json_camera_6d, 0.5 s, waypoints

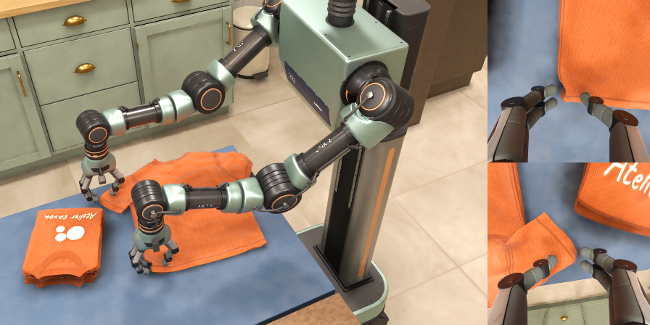R -394 87 1554, -6 75 66, -93 20 -31, 34, tips 0 -26 145, 12 25 147, -12 25 147. L -222 252 1380, -6 72 69, 93 -21 29, 34, tips 0 26 146, 12 -25 147, -12 -25 147. Base. Camera 1162, 1 -73 -68
{"right": {"position": [-0.394, 0.087, 1.554], "rotation": [0.366, 0.630, -0.685, -0.929, 0.203, -0.310], "gripper": 0.034, "thumb": [0.000, -0.026, 0.145], "index": [0.012, 0.025, 0.147], "middle": [-0.012, 0.025, 0.147]}, "left": {"position": [-0.222, 0.252, 1.380], "rotation": [-0.351, -0.664, 0.660, 0.935, -0.205, 0.290], "gripper": 0.034, "thumb": [0.000, 0.026, 0.146], "index": [0.012, -0.025, 0.147], "middle": [-0.012, -0.025, 0.147]}, "base": [0.000, 0.000, 0.000]}

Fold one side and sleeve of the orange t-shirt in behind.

{"right": {"position": [-0.396, 0.102, 1.563], "rotation": [0.373, 0.638, -0.673, -0.928, 0.239, -0.287], "gripper": 0.034, "thumb": [0.000, -0.025, 0.145], "index": [0.012, 0.025, 0.146], "middle": [-0.012, 0.025, 0.147]}, "left": {"position": [-0.224, 0.263, 1.392], "rotation": [-0.349, -0.656, 0.669, 0.937, -0.233, 0.261], "gripper": 0.034, "thumb": [0.000, 0.025, 0.146], "index": [0.012, -0.025, 0.147], "middle": [-0.012, -0.025, 0.147]}, "base": [0.000, -0.001, 0.000]}
